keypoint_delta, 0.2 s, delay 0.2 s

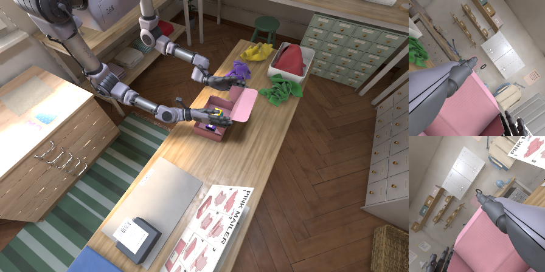R 57 661 540, 83 -9 56, 55 -11 -83, 29, tips 56 104 74, 30 143 97, 5 153 102, -20 145 97, -44 123 84. L 89 660 612, 15 -9 -98, -98 10 -16, 29, tips 56 -104 74, 30 -143 97, 5 -154 102, -20 -146 96, -45 -124 82. Base. Camera 1669, -2 87 50, 100 2 0

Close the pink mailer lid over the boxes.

R502501500500496499496497507i500500501m500499501r500499500l501496504 L501501498497496501497497500t500500500i500501501m500500500r501506506l501505506 B500500500
